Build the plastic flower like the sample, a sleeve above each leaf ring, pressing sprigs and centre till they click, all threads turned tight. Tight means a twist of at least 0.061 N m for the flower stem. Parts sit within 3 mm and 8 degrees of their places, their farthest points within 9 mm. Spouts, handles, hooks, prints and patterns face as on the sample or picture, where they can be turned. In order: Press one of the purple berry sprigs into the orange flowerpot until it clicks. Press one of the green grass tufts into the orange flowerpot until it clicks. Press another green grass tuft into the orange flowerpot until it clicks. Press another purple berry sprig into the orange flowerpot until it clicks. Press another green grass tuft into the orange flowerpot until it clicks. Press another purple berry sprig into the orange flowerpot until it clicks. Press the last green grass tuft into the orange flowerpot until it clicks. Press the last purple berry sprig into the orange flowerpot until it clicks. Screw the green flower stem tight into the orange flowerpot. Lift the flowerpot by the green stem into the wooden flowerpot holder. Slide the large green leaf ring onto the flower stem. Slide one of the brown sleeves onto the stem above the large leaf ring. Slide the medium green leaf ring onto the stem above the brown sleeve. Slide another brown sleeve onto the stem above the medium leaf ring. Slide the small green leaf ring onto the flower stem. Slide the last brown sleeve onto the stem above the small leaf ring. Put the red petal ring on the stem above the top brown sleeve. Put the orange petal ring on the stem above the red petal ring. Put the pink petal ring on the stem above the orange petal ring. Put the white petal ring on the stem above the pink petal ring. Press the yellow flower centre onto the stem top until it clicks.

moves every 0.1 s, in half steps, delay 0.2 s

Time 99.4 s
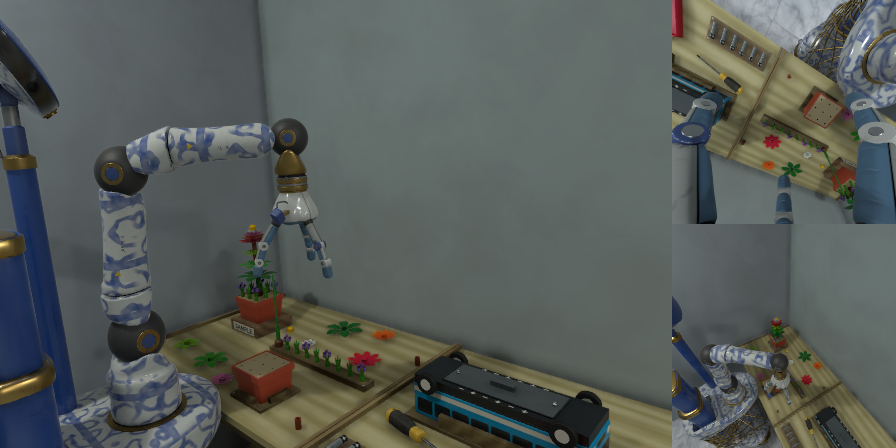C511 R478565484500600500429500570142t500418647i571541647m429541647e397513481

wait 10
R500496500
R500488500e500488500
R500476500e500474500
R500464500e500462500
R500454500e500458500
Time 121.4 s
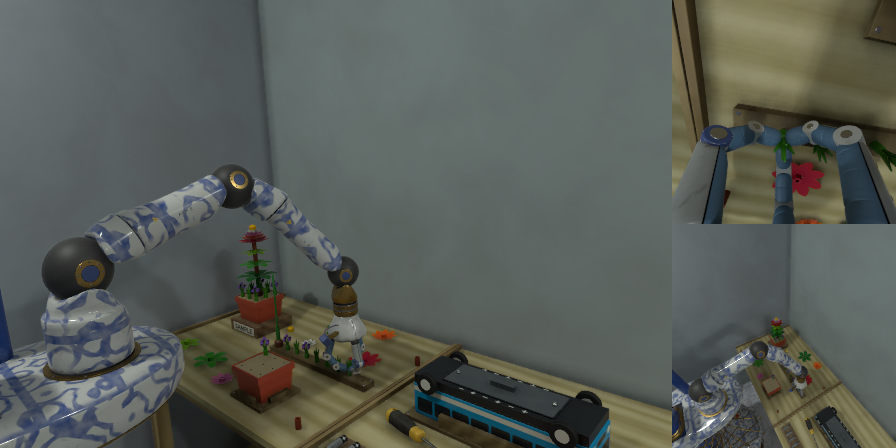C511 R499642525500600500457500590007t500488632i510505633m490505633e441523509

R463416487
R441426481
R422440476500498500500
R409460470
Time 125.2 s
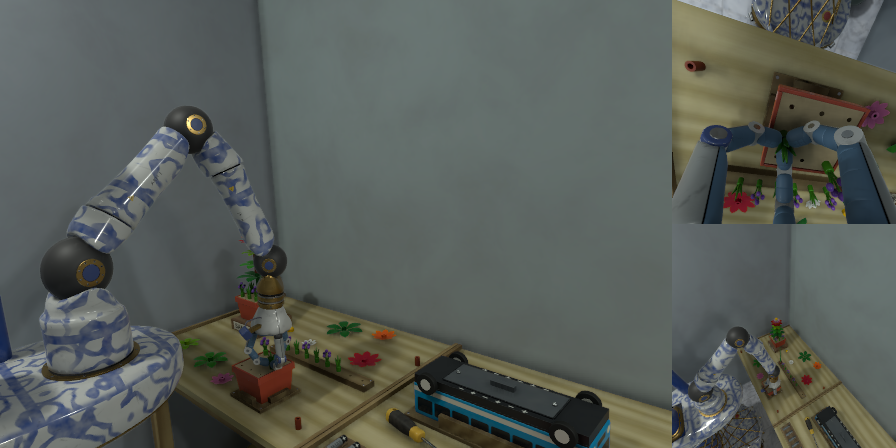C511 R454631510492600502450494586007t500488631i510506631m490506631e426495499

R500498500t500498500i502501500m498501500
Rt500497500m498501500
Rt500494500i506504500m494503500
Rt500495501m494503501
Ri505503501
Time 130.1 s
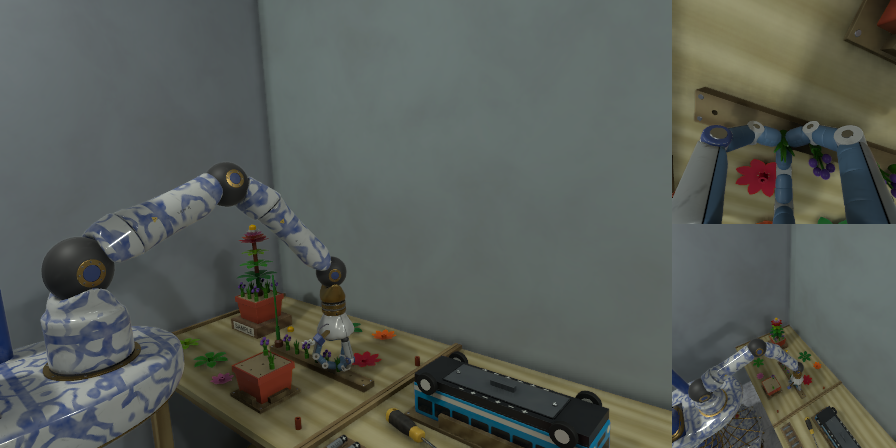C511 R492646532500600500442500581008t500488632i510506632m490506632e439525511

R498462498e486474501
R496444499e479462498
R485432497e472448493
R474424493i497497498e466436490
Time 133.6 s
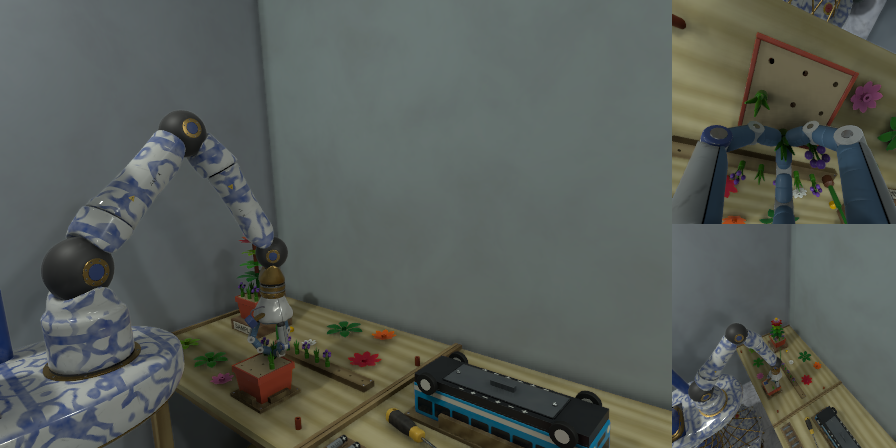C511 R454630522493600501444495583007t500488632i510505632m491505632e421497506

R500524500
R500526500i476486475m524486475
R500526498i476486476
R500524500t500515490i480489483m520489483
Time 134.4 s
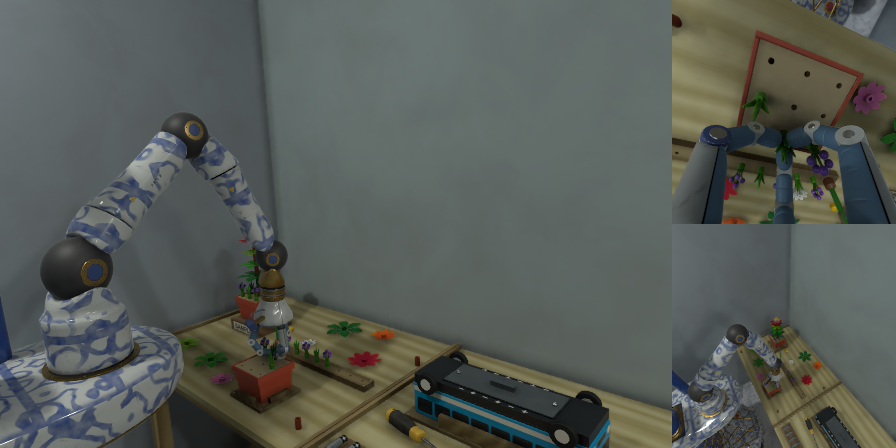C511 R454631522493600501444495583007t500488631i510506631m491506631e422498505

R500498500t500497499i502501500m498501500
Rt500494500i505503500m494503500
Ri505503501m494503501
Rt500497501m495503501
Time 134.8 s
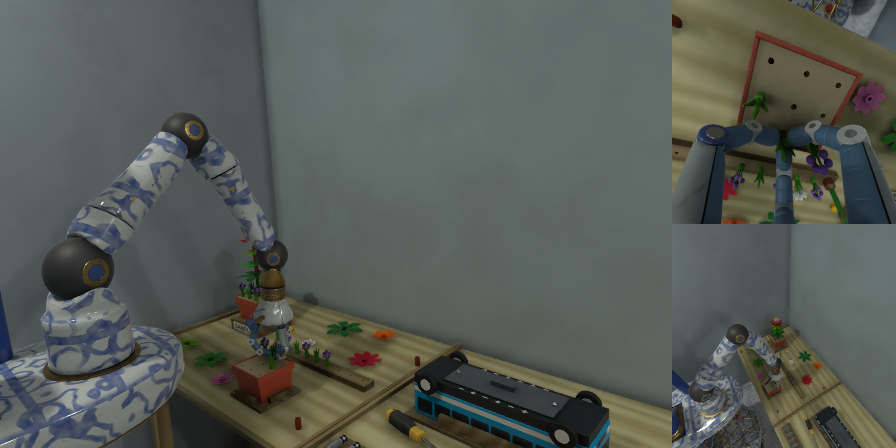C511 R454630522493600501444495583012t500485631i512507631m489507631e422497505

R500498500t500498501i503502501m497502501
R500492500t500496501i504503501m496502501
R500482500
R500468500
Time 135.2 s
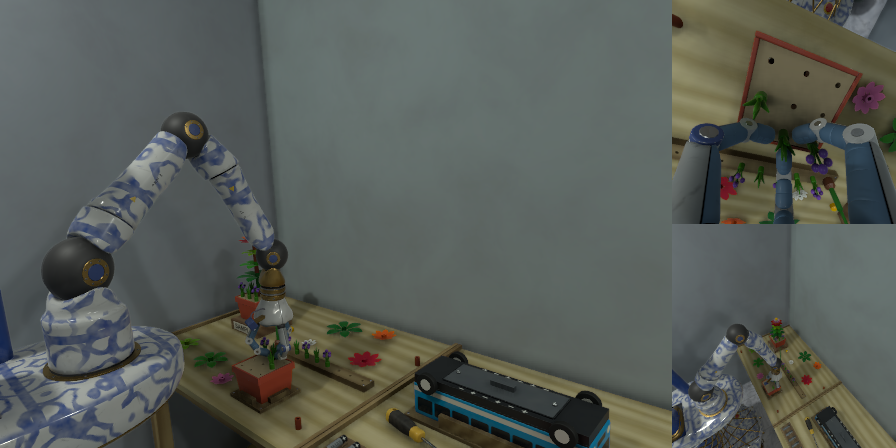C511 R454630522493600501444495583023t500480632i517510632m483510632e422497505

R500460500
R507458503i501500500m499501500e476480492
R516464509500502500500
R532478518500502498500
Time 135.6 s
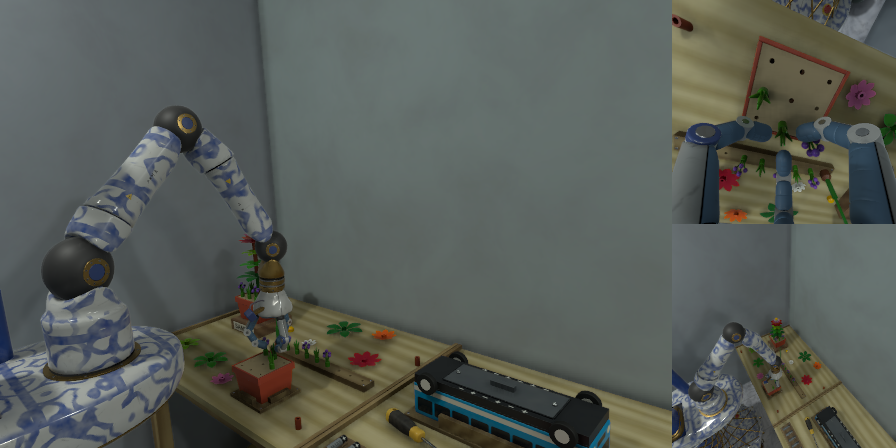C511 R454623522493600501444495583030t500477632i520512633m480511633e417492503

R550498525499502496500
R565516532499504496500
R572526537499506496500
R574536539499504494500
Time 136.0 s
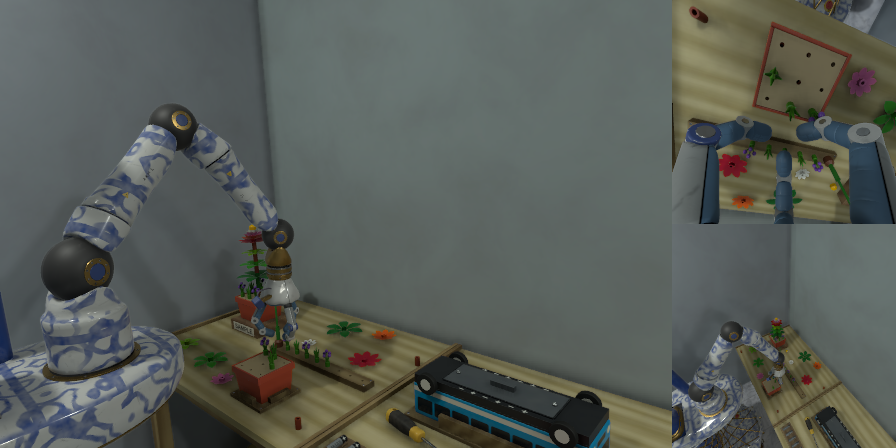C511 R463620527495600501445496584031t500477632i520512633m480512633e420496506

R573540539499504494500e535566534
R566542534501504496500e532564529
R556540528501504496500e530556519
R538534519501502496500e523542512
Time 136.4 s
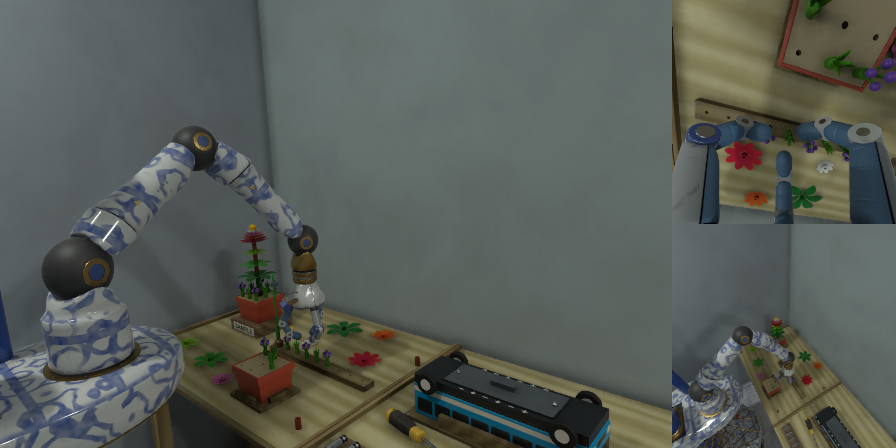C511 R478627535497600500448499586031t500477632i520512633m480512633e427510513

R521526512
R509516504
R504508501
R500504502
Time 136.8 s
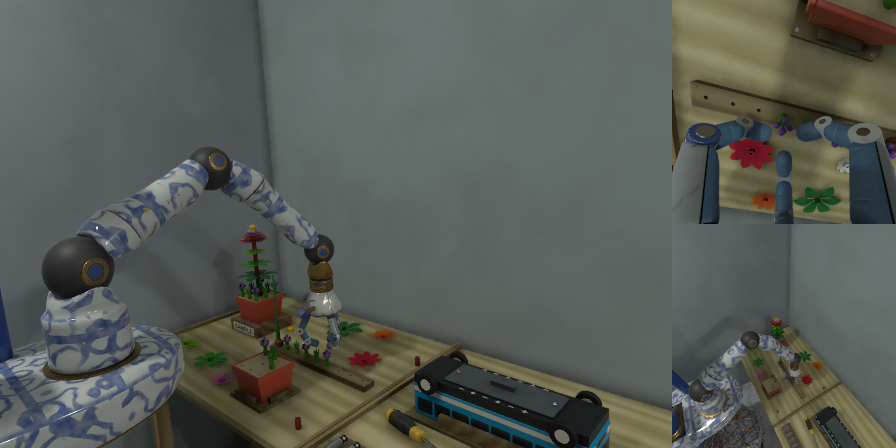C511 R485634539499600500449500586031t500477632i520512633m480512633e431517515

hold
hold
hold
R498510498500502498500
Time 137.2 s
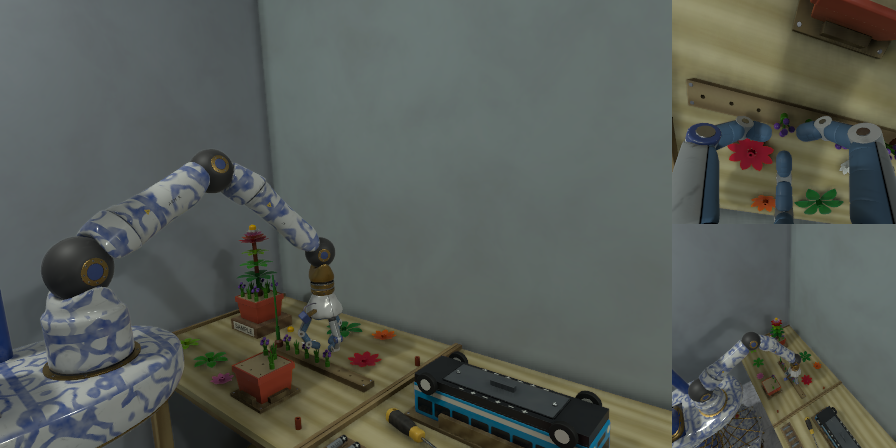C511 R485635539499600500449499586031t500477632i520512633m480512633e431517515

R498522500
R498532500
R500534500t500503500i497499500m503498500
R500532500t500505500i496497500m504497500
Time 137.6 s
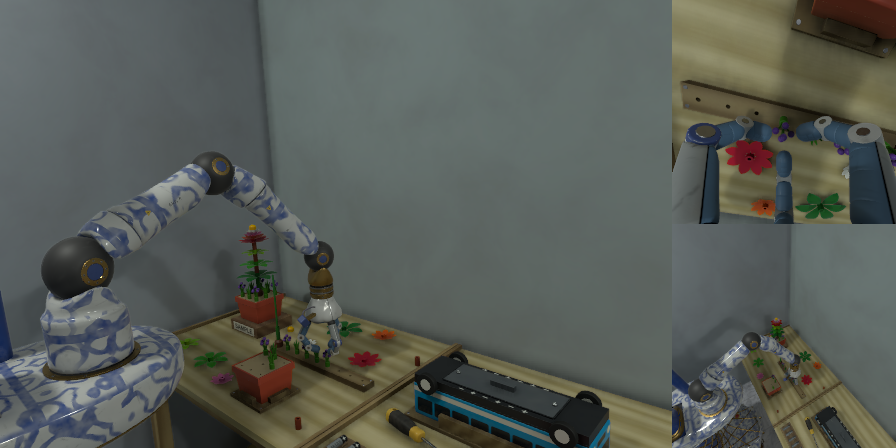C511 R485639539500600500450500587031t500477632i520512633m480512633e432520515

R500528500i496497500m504497500
R500520500t500504501i496497500m505497500
R500512498i495498500m505498500
Rt500503500i495498500m505498500
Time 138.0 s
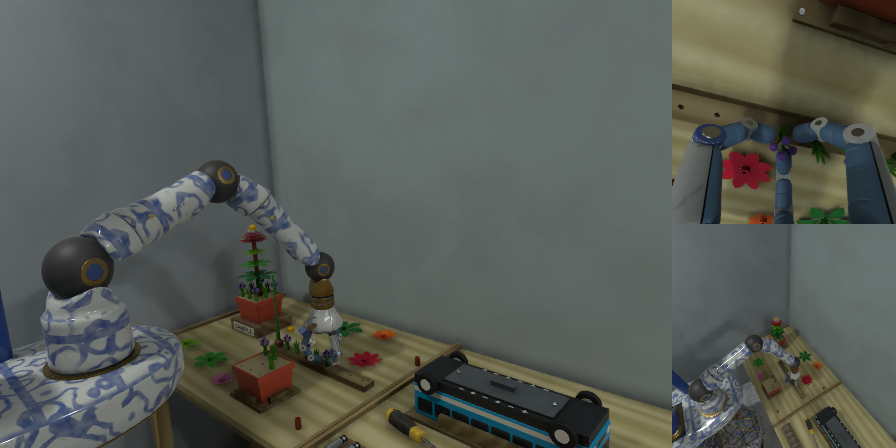C511 R485645539500600500450500587021t500482632i516509633m484509633e434524516

Rt500504500i495498500m505497500
R500500500t500505500i495497500m505497500
Rt500504500i495497500m505497500
Ri498498500m502499500
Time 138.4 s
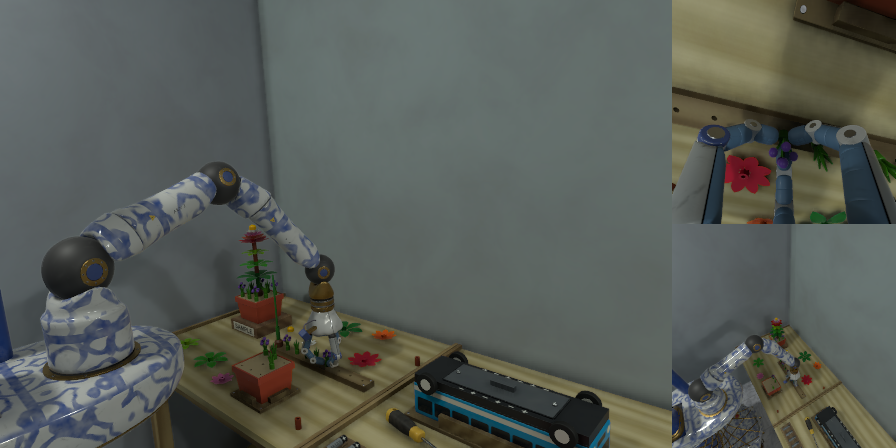C511 R485646539500600500450500587010t500486633i511506633m490506633e434524516

Rt500501498i497498497m503498497
Rt500504497i495497495m506497495
Rt500504496i494496494m507496494
R500498500i494497495m506497495
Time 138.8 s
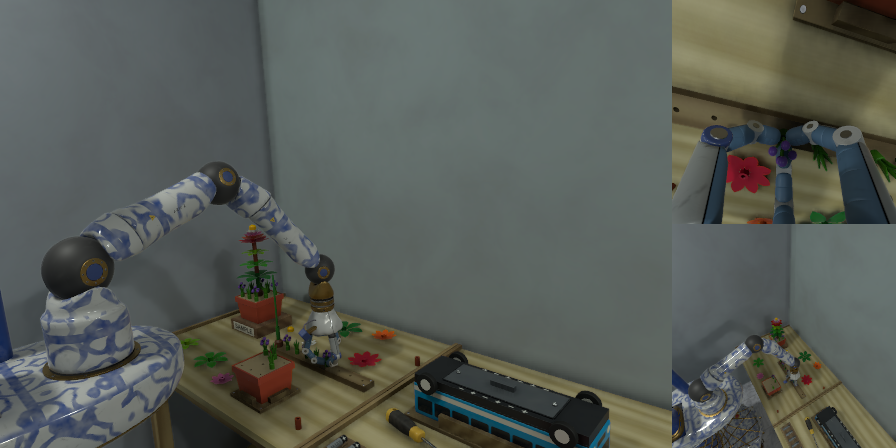C511 R485646539500600500450500587007t500487633i510506633m491505633e434524516

R500490500i494497496m506497496
R502478500
R500458498
R497440494
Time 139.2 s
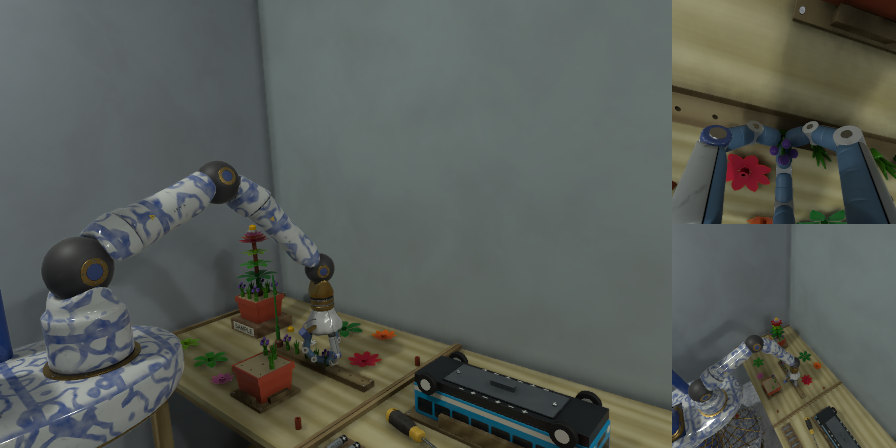C511 R485644539500600500450500587007t500487632i509506632m491505632e433523516

R485426487e469440487
R474422479e463434485
R458430463
R446444451
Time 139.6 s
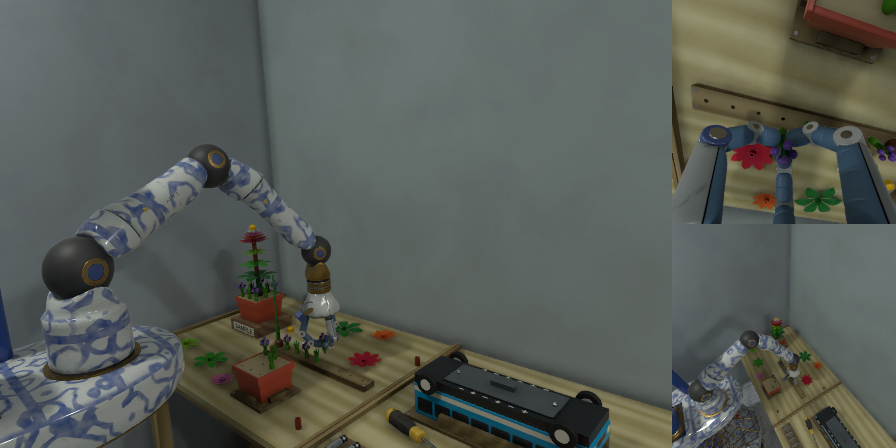C511 R482629536500600501450500587006t500487632i509506632m491505632e428511513

R436466441
R431484436
R436500439498502500500
R446510449e485476483
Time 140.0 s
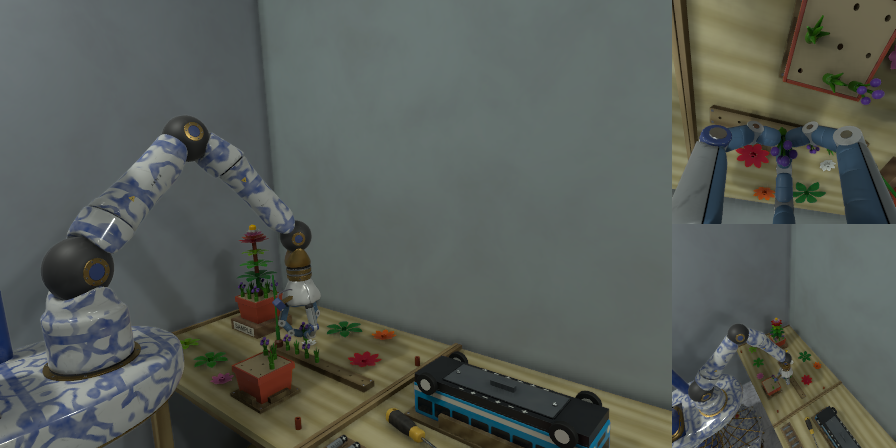C511 R469621524501600501450500587006t500487632i509506632m492505632e420496505

R461516465e495490493
R478518480e504500499
R490514492e506504501
R497508496e505506503
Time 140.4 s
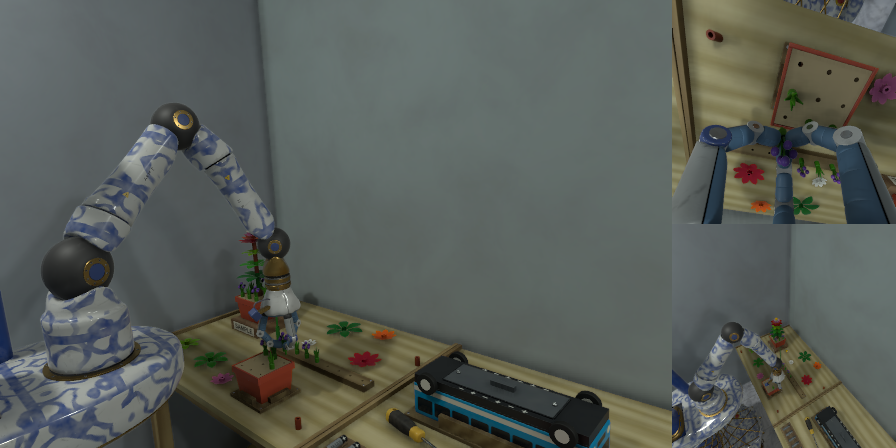C511 R461624516501600500451500587006t500487632i509506632m492505632e419493503

R500504500e502504502
Re502502502
Rt500504498i495496496m505496496
hold
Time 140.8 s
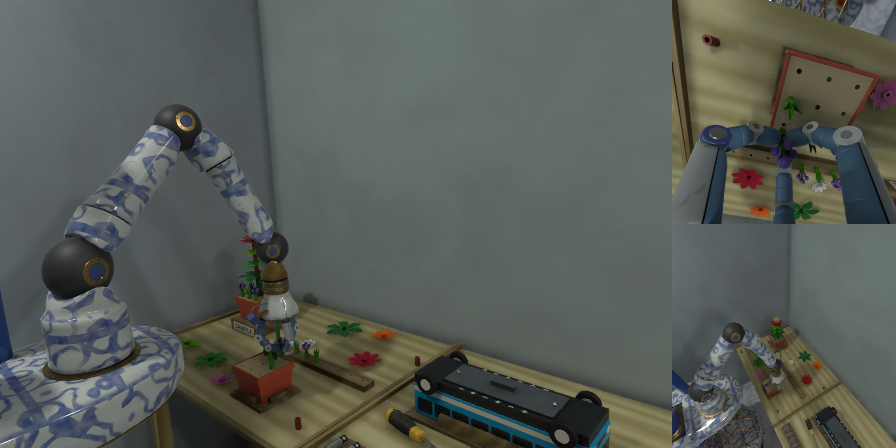C511 R460625516501600500451500587006t500487632i509506632m492505632e420494503

hold
R502506500506494509500
R502512500511490514500
R502514498510492512500
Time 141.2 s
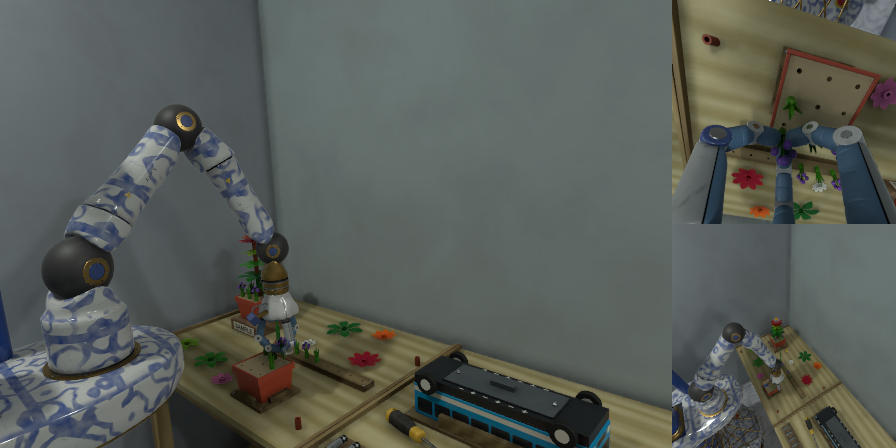C511 R460626516498600501449498586006t500487632i509505632m492505632e422494502

R498510500
R498508502
R500508500
hold
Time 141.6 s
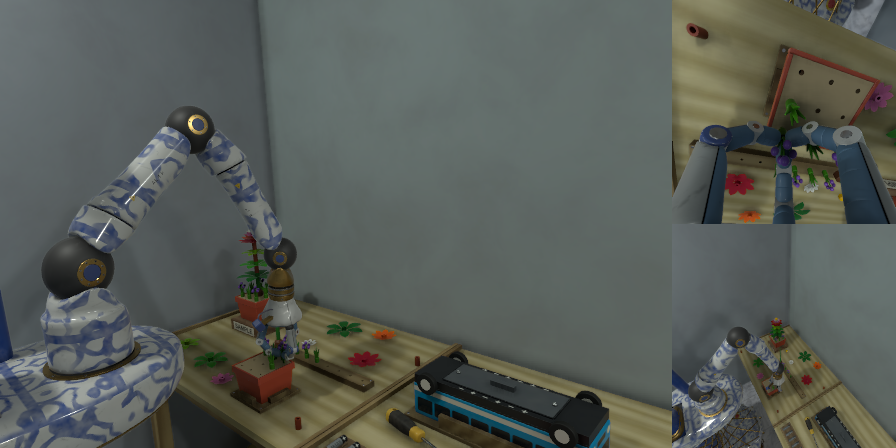C511 R460628516493600506446491584006t500487632i509505632m492505632e427495499

hold
hold
R500506500t500509495i488492491m511492491
R500512500t500515489i481488481m519488481
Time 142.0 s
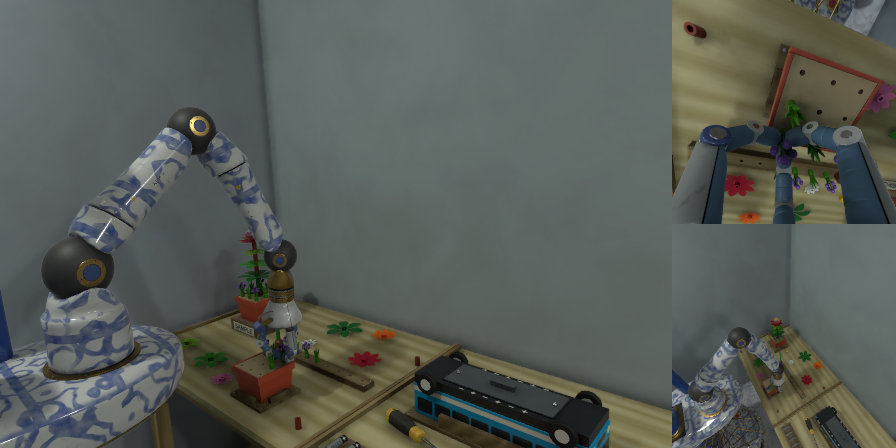C511 R460629516493600506447491584007t500487632i509505632m491505632e428496499

R500516500t500520485i476485474m523485474
R500518500i476485473
R500522500t500519485i475486474m525486474
R500528500
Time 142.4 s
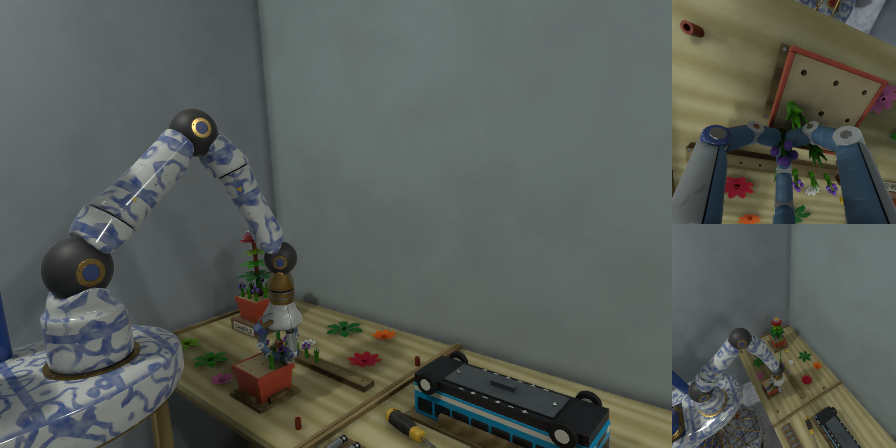C511 R460630516493600506447491584007t500488631i509506632m491506632e429497500

hold
R500526500t500515490i480488482m520488482
R500516500t500505497i492495495m508495495
R500506500t500499501i500499501m500499501
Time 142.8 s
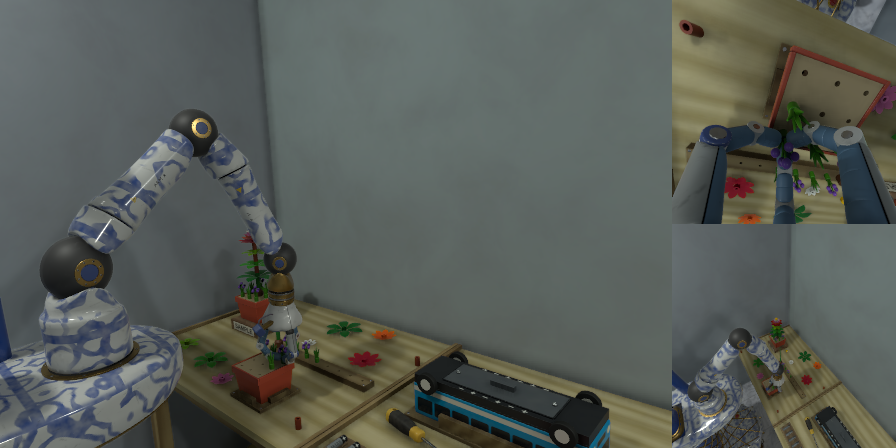C511 R460631516493600506447491584007t500488630i510507631m491506631e429497499

R500502500t500498501i501500501m499500501e493502507
R500500500t500497500e493502507
Rt500497500i502501500m498501500e498500502
Rt500494500i507504500m493504500
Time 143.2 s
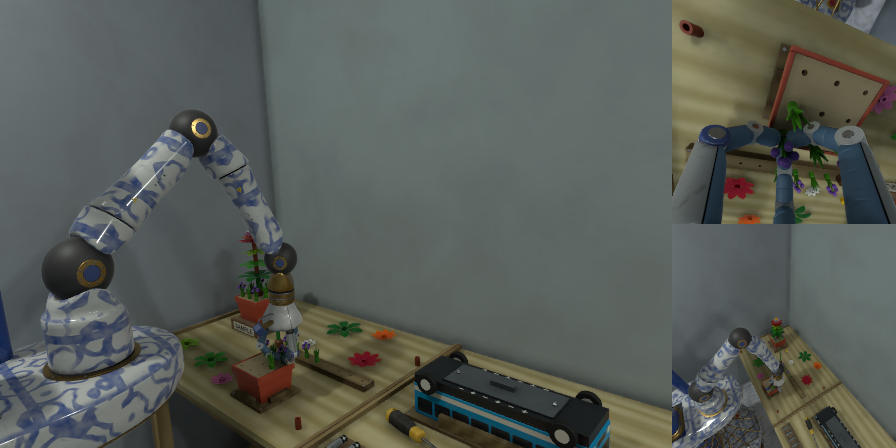C511 R460630516493600506447491584009t500486631i510506632m490506632e428497500

Rt500492501i509505500m490505500
Ri508504501m491504501
Rt500496501
hold
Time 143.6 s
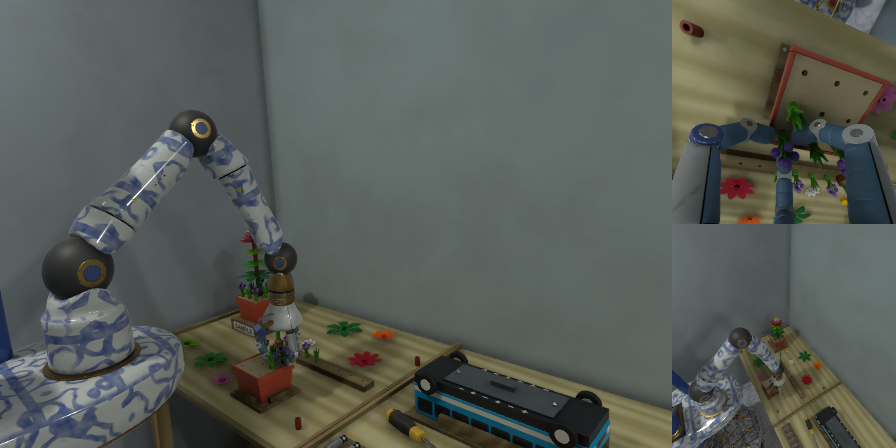C511 R460630516493600506447491584026t500478632i518511632m482511632e428497500

R500498500t500502500i499499500m502499500
R500490500t500505499i496498498m504498498
R500480500t500503500i499499500m502499500
R500466500t500504499i495497498m505497498
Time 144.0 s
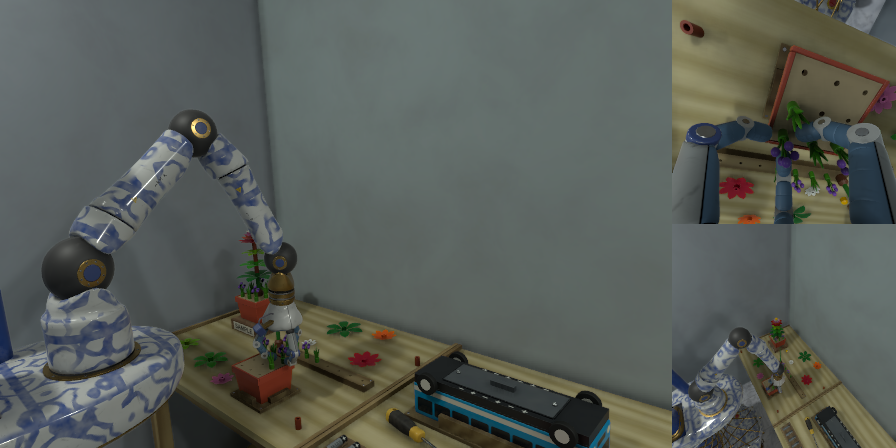C511 R460630516493600506447491584026t500479632i518511632m482510632e427496500

R500456502t500507496i490494494m510494494
R503454507500498500500t500499500i501500501m500500501
R507460515500492498500t500498501m497502502
R518478529498486498500
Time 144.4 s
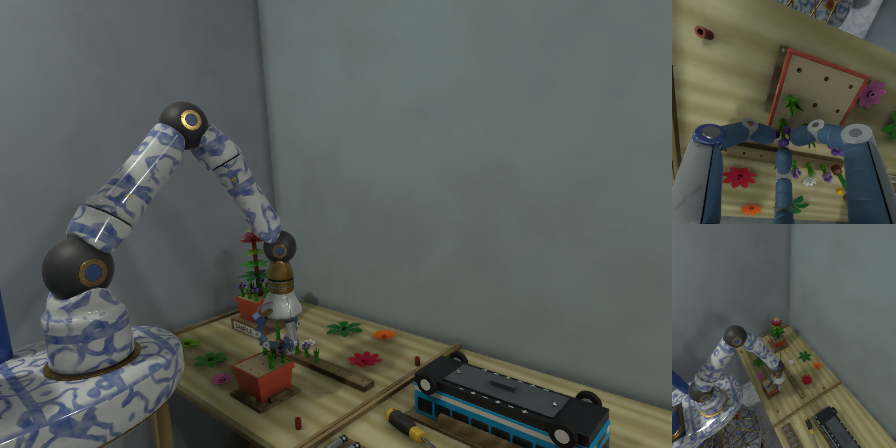C511 R461621517493600506446491584013t500484630i512506629m488507629e423491498

R527498544497480496500
R535518558497472496500
R541530568499468494500
R544540571499466494500
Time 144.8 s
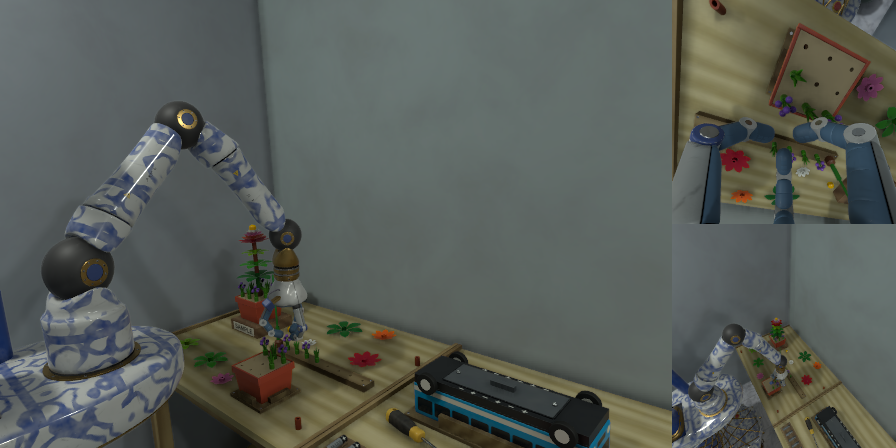C511 R466620525494600503434494575024t500480633i518510632m483510632e423495502

R542546571499468494500e521566547
R539548566499470494500
R533544555499474494500
R523536536501482496500
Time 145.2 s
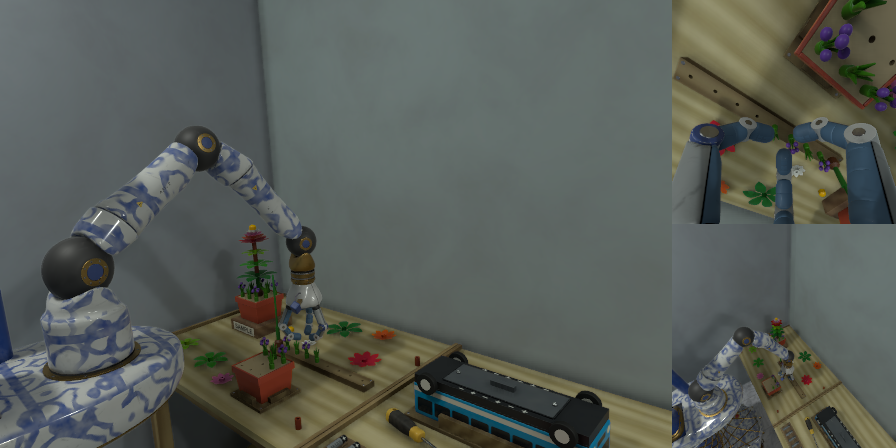C511 R475630542498600500417498556025t500480633i518510632m483510633e428508511

R514530522501490496500
R506518511502496498500
R501508504
R500504500
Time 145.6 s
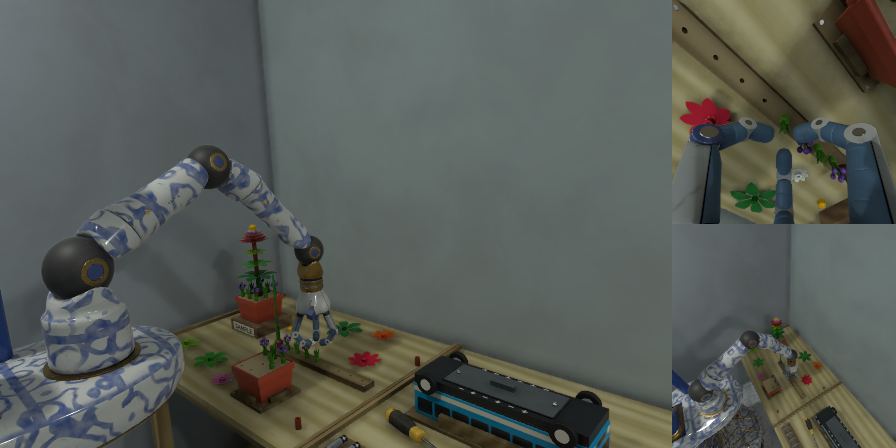C511 R478635546499600500413500550025t500480633i518510632m483510633e430516515

hold
hold
hold
R498508498
R498520498
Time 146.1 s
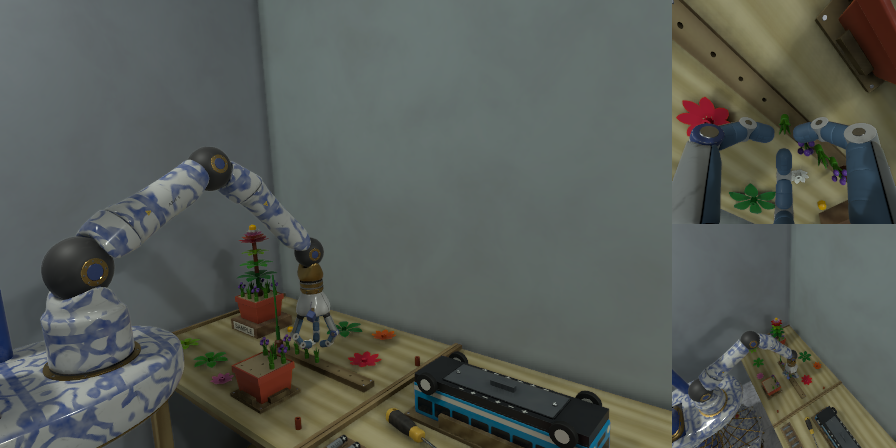C511 R478636546500600501413499550025t500480633i518510632m483510633e430516515

R500528498
R500530500
R500530500
R500526500
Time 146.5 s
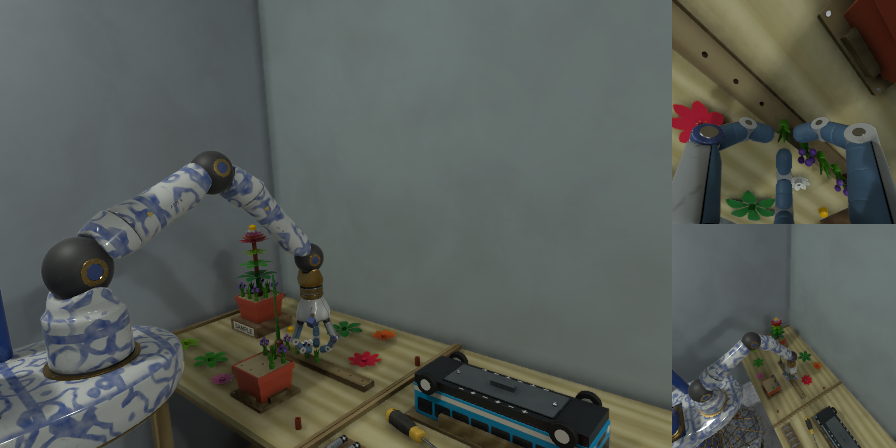C511 R478641546499600500413499550025t500480633i518510632m483510633e432519515

R500516500
R500508500t500504500i498499500m502499500
R500504500t500506500i496498500m504497500
Ri496498500
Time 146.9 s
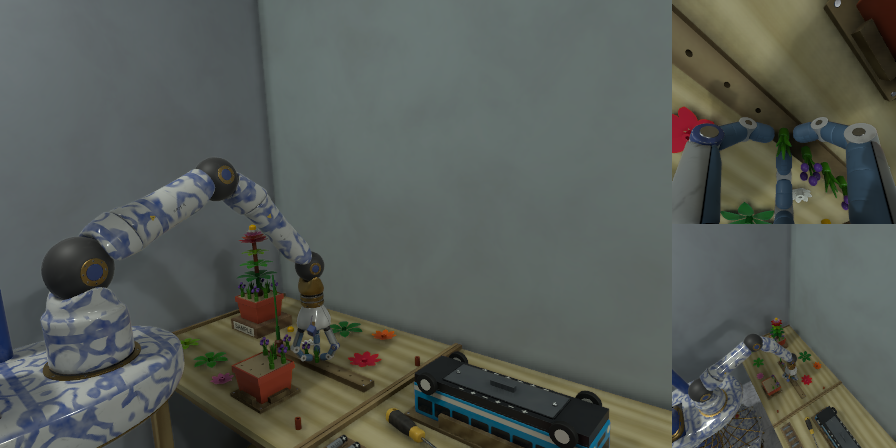C511 R478645546500600500413499550024t500480633i517510632m483510633e433522516

Rt500504500i496498500m504497500
R500500498t500504500i496498500m505498500
Rt500504500i496498500m505498500
R500500500t500504500i496498500m505498500
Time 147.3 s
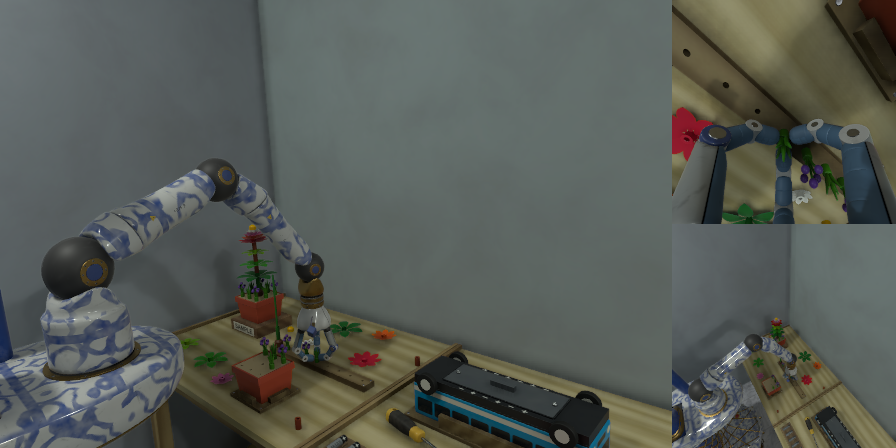C511 R478646546500600501413499550012t500487633i513507632m488507633e433522516

Rt500500499i499500500m501499500
Rt500501498i497498497m503498497
Rt500503497i494497495m506497495
Rt500504497m506497495
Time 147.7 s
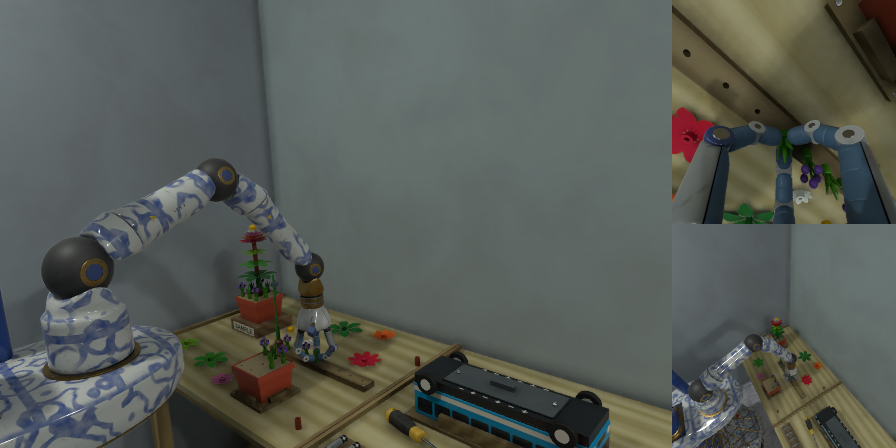C511 R478646546500600501413499550009t500488632i511506633m490506633e433522516

R500498500
R500488500
R500476498
R496452499
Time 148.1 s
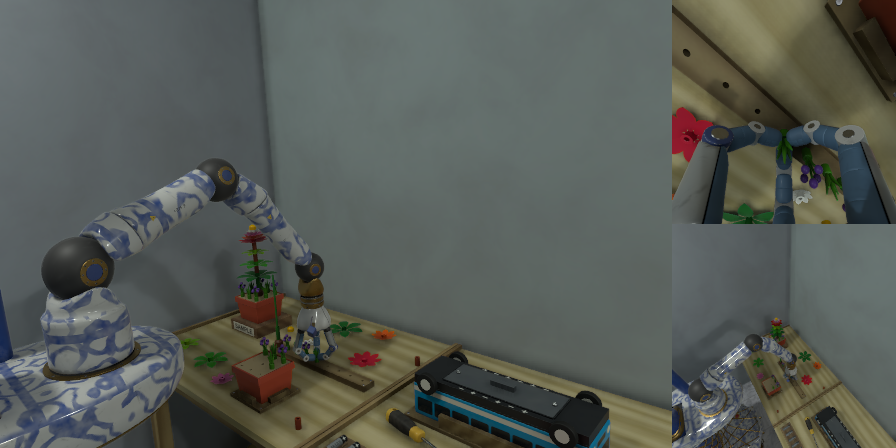C511 R478645546500600501413499550007t500489632i511506632m490506632e433522516

R490434500e471454495
R476418502e458438492
R456412502
R437416500
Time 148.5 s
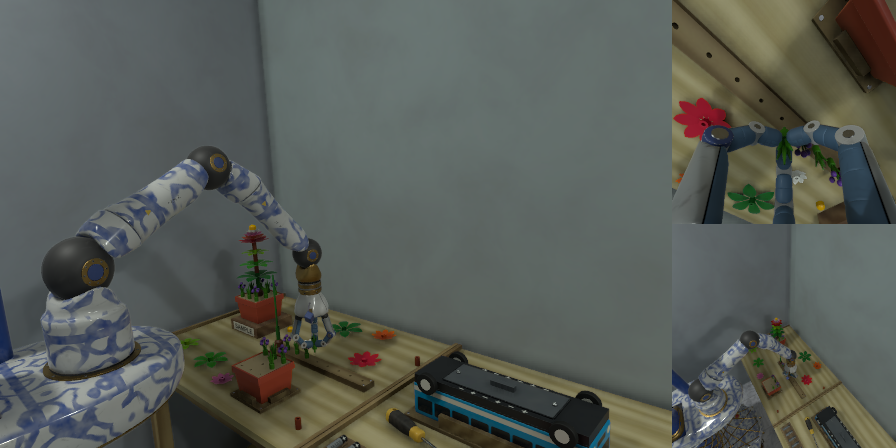C511 R475632546500600501413499550007t500489632i511506632m490506632e427512514

R422428494
R413442482
R412454466
R421472446
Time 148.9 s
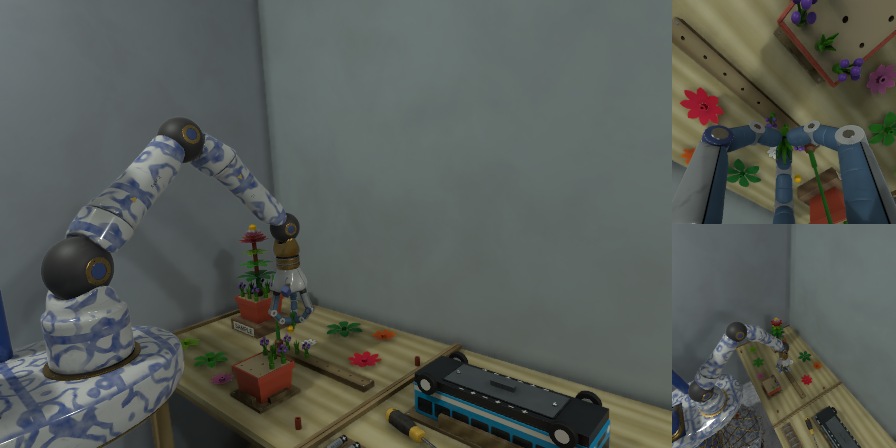C511 R460616544500600501413500550007t500489632i511506632m490506632e414496509

R430490430e462454460
R446506421e478468468
R462520426
R475536444
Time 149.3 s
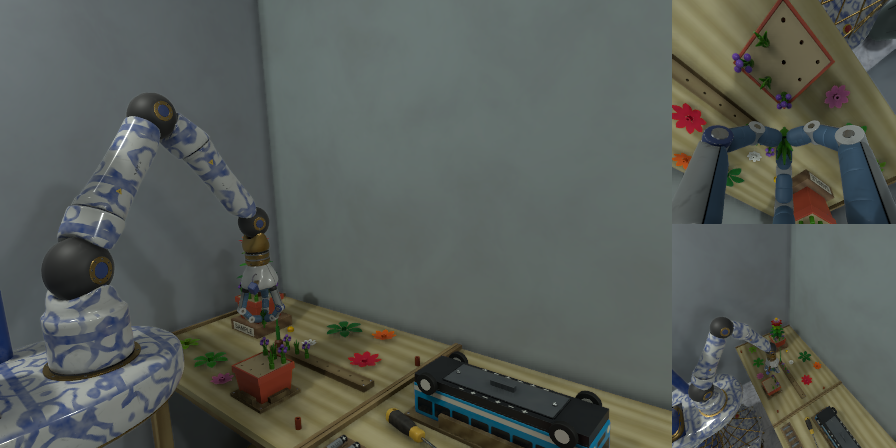C511 R445613531500600501413500550007t500489632i511506632m490506632e407486500

R485548466
R493546483
R499534494i495496496m505497497
R500520498
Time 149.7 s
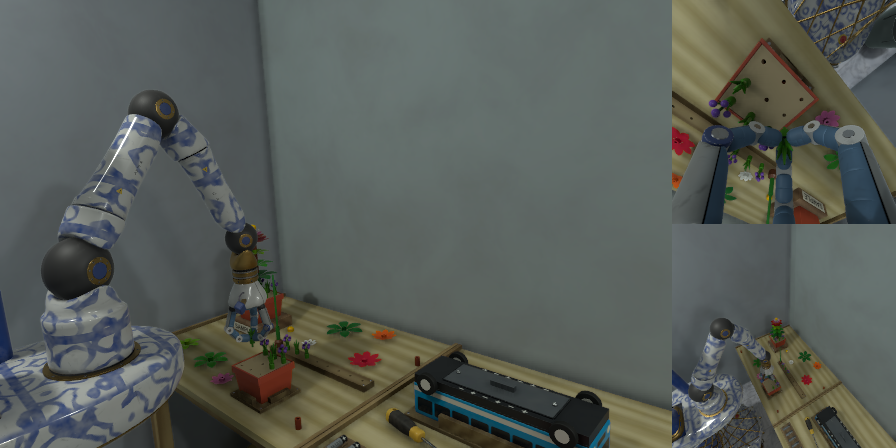C511 R442622522500600501413499550007t500489632i511506632m490506632e411487500

R500510500
R500504500
hold
R502500500
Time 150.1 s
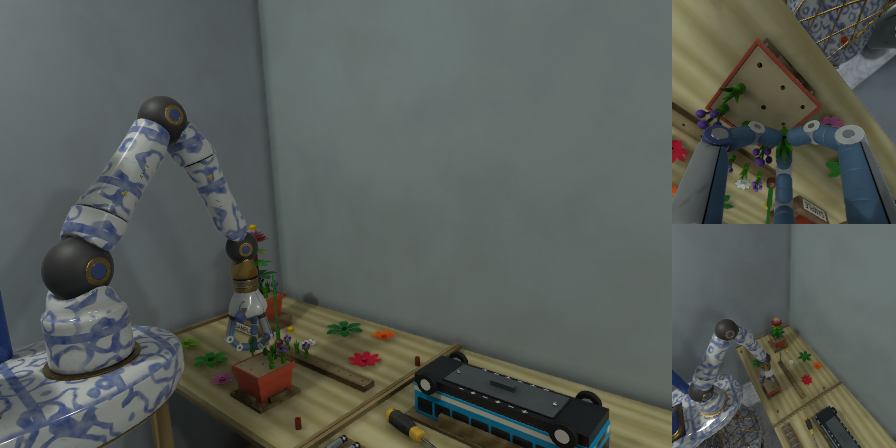C511 R442625522500600501413499550007t500489632i511506632m490505632e413489502

hold
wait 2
R500506500506492499500
R502514500512486500500
R502514498512490500500
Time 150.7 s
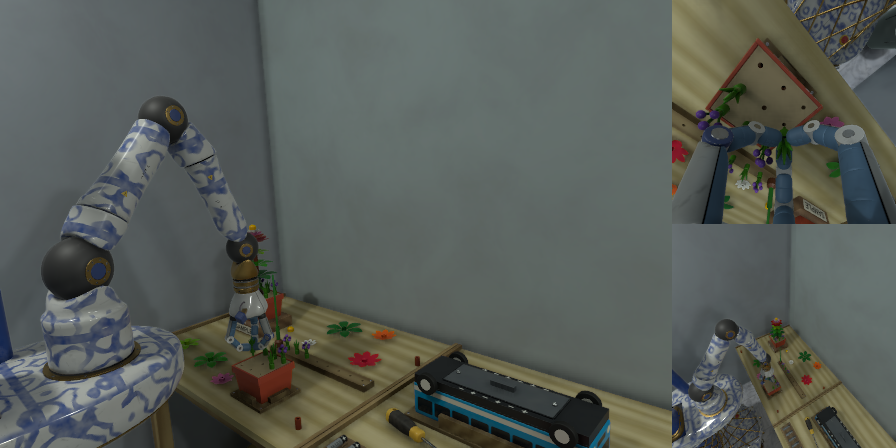C511 R442626522500600502412499548007t500489632i511506632m490505632e414489501

R502510498
R500508500
R500508500
R500508500
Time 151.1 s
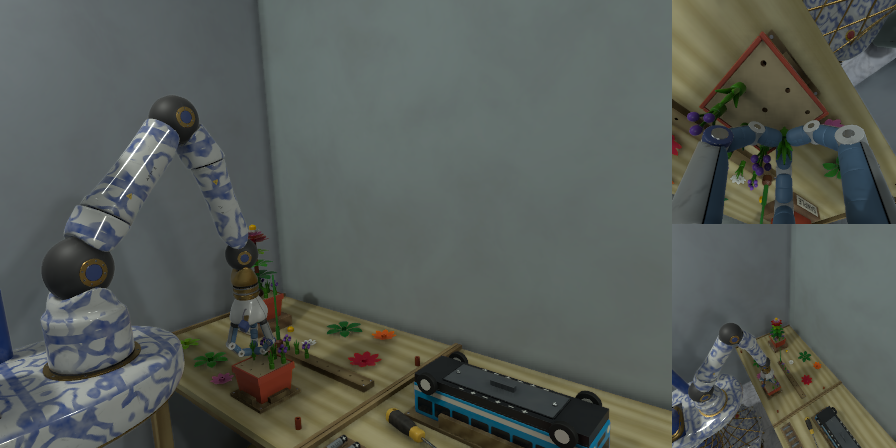C511 R442628522500600507410497544007t500489631i511506631m490506632e420490498

hold
hold
hold
R500504500t500506498i492495495m507495495
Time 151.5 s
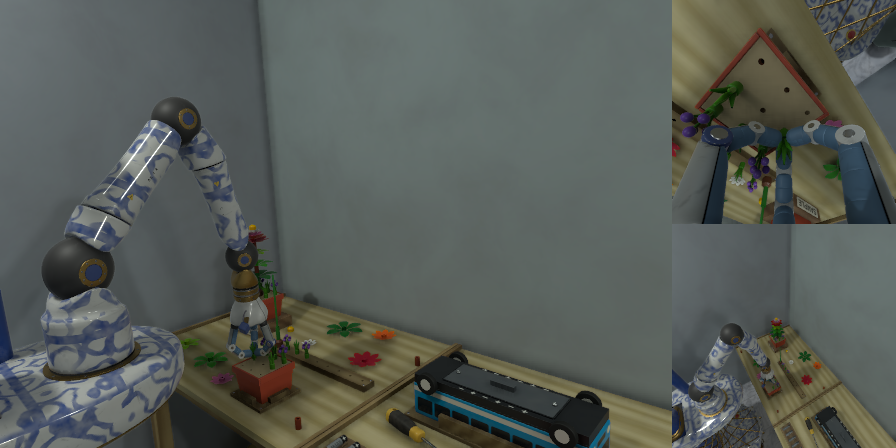C511 R442629522500600507410497544007t500488631i511505631m491505632e421490498

R500512500t500512492i484491487m515490487
R500516500t500518486i477487477m522486477
R500518500t500519485i476486475m523485475
R498522500
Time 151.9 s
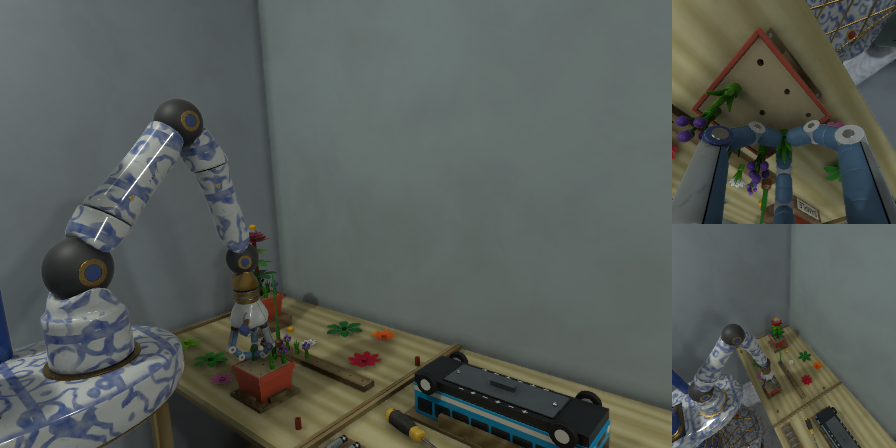C511 R442630522500600507410497544007t500489631i511506631m490506632e422491499

R498526500498500500500i475486476m524486475
R498526500
R498524500t500515490i480489484m520488483
R498514500t500505498i492495496m508495496
